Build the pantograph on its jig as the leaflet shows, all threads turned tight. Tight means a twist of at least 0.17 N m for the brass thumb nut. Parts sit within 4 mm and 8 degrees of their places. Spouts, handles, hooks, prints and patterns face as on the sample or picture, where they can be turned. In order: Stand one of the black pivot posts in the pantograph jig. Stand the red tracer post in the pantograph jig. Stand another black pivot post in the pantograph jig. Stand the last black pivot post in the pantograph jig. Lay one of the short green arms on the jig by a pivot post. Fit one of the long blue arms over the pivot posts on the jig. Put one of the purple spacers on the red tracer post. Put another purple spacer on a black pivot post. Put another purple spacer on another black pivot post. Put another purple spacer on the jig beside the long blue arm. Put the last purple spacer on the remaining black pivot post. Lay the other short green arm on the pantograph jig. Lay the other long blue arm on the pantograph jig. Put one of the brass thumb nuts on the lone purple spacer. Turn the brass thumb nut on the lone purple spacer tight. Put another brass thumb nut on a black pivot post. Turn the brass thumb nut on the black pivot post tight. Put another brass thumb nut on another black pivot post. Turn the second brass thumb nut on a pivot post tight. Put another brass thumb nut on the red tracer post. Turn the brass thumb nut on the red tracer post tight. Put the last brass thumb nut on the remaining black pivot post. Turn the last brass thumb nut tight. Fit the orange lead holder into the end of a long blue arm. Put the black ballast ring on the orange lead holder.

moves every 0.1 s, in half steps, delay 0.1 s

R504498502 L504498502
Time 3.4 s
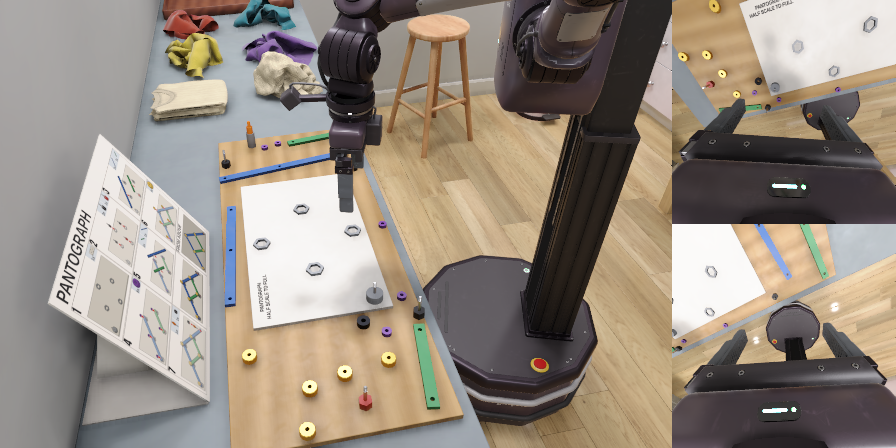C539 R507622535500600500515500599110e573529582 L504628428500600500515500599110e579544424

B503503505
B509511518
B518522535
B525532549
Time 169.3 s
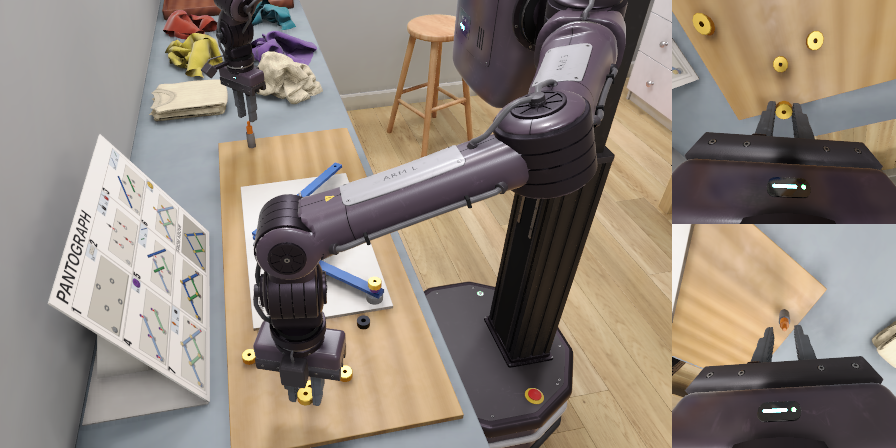C539 R439666557500600500422500562029e499565589 L486668363500600500599500487023e556574372

L500486581501464499500e490494504
L500494581501464499500e484496507
L500498581500466500500e483494508
L500498581500466500500e480492511
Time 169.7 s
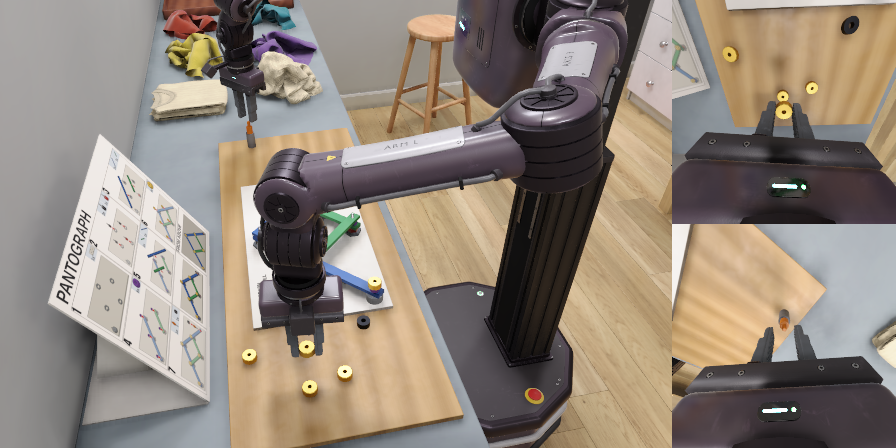C539 R439666557500600500422500562029e499565589 L486665378500600500599500511023e556573372

L502498582500464500500e473492512
L502498582500464500500e469496514
L500498581501464501500
L500500581503464500500
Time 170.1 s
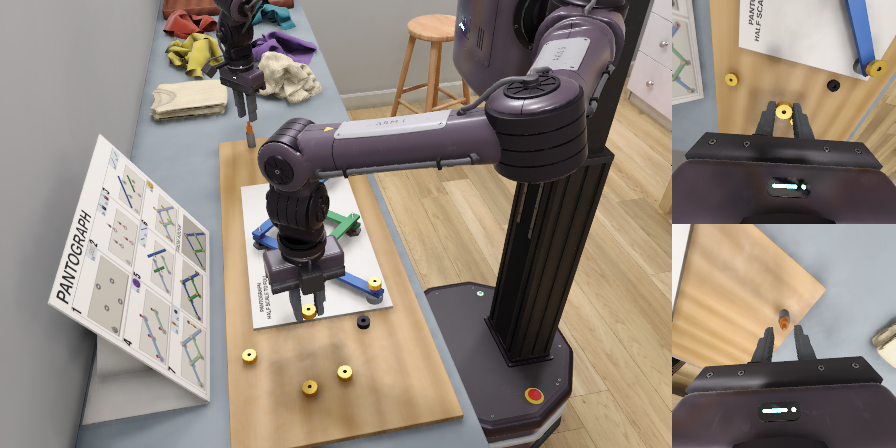C539 R439666557500600500422500562029e499565589 L485665396500600499593500537023e552572374

L502500579501466499500
L502498579500466500500e459494524
L500498581500464500500e454488528
L500498581500464500500e456494532
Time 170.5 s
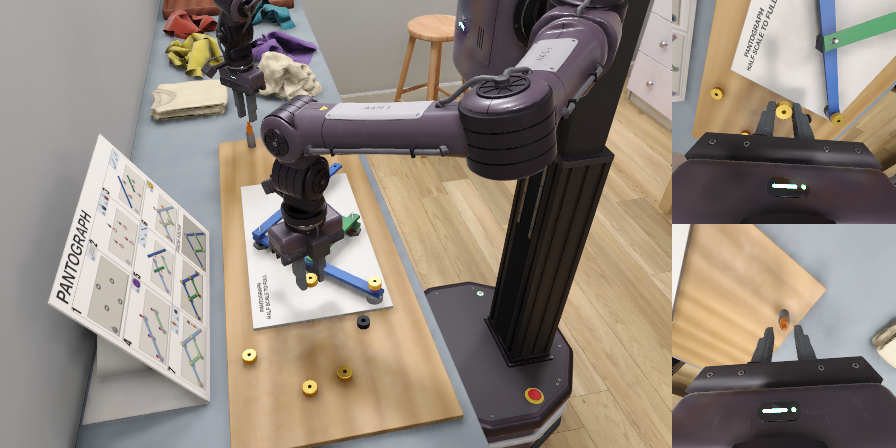C539 R439666557500600500422500562029e499565589 L485665416500600500578500563023e543572379

L502500579500466500500e454492533
L502506579500466500500e453500538
L502512574501466501500e457514536
L502520551501478501500e467518529
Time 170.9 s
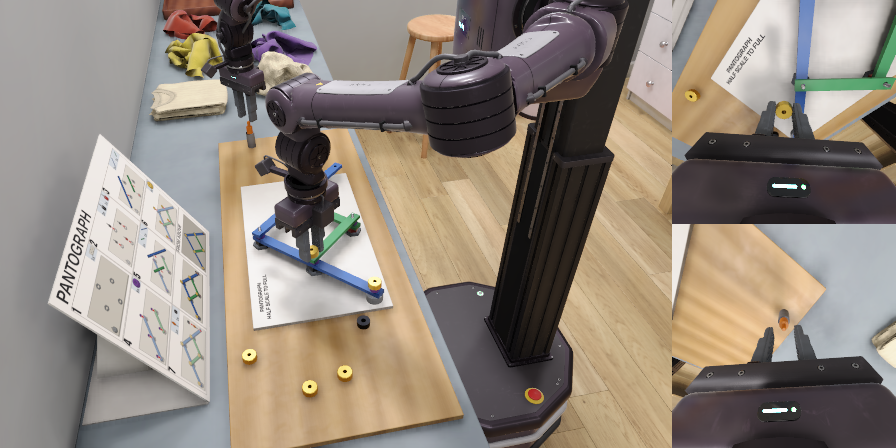C539 R439666557500600500422500562029e499565589 L485666432500600500561500579023e535571385

L501524527501490501500
L503518509
hold
hold
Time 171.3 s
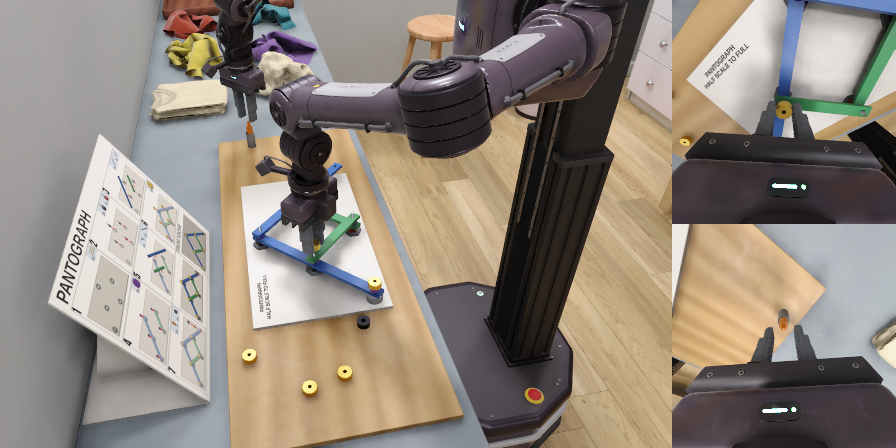C539 R439666557500600500422500562029e499565589 L485671440500600500552500586023e532574389

hold
hold
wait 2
L501498496
hold
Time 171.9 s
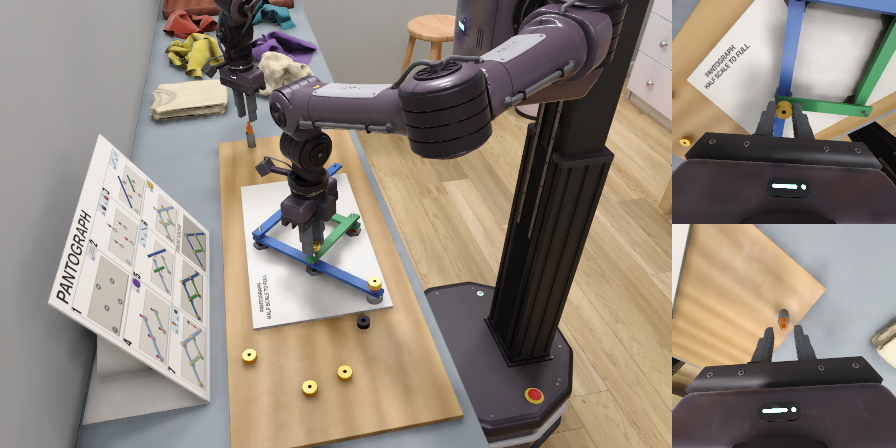C539 R439666557500600500422500562029e499565589 L485671440500600500552500585023e532574389

hold
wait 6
L503500500
L503502500
L503506500
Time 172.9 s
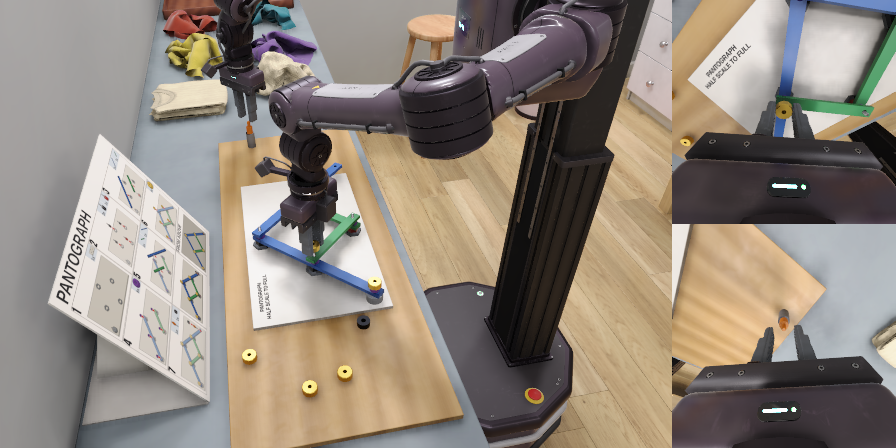C539 R439666557500600500422500562029e499565589 L485671439500600500552500585023e532574389

L501508499
L501510499
L503510500
L503510500
